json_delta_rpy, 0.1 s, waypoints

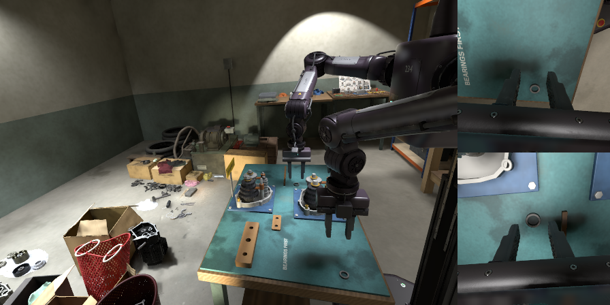R 424 -128 47, 0 0 -100, 100 1 0, 39. L 325 254 79, 0 -1 -100, -100 0 0, 35. Base. Camera 439 776 508, 27 -90 -35, -96 -25 -10

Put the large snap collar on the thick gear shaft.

{"right": {"position": {"x": -0.1, "y": -0.7, "z": 0.8}, "rotation": {"roll": 0.0, "pitch": -0.4, "yaw": -0.3}}, "left": {"position": {"x": -6.0, "y": 45.2, "z": -19.8}, "rotation": {"roll": 0.3, "pitch": -0.2, "yaw": 0.0}}, "base": {"forward": -0.2, "left": -0.5, "turn_left": 0.0}}
